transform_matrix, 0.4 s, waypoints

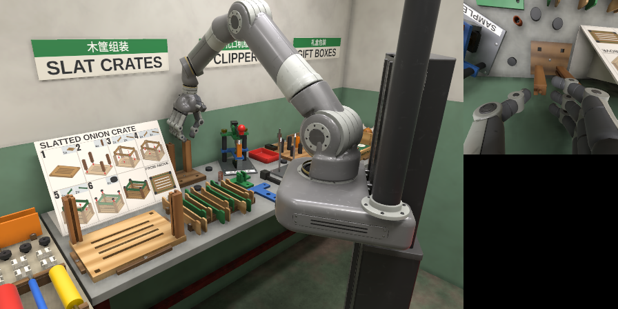R 637 -375 186, 15 -2 -99, 50 86 6, 37, tips 0 -31 176, 30 29 178, 0 29 178, -30 29 178. Base. Camera 54 801 570, 29 -89 -34, -95 -31 0
matrix: -0.851 0.504 0.147 0.637 0.507 0.862 -0.022 -0.375 -0.138 0.056 -0.989 0.186; gripper: 0.037; thumb: 0.000 -0.031 0.176; index: 0.030 0.029 0.178; middle: 0.000 0.029 0.178; ring: -0.030 0.029 0.178
base: 0.000 0.000 0.000

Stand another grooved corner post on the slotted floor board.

matrix: -0.850 0.504 0.152 0.638 0.506 0.862 -0.030 -0.375 -0.146 0.051 -0.988 0.168; gripper: 0.027; thumb: 0.000 -0.023 0.176; index: 0.030 0.021 0.178; middle: 0.000 0.022 0.178; ring: -0.030 0.021 0.178
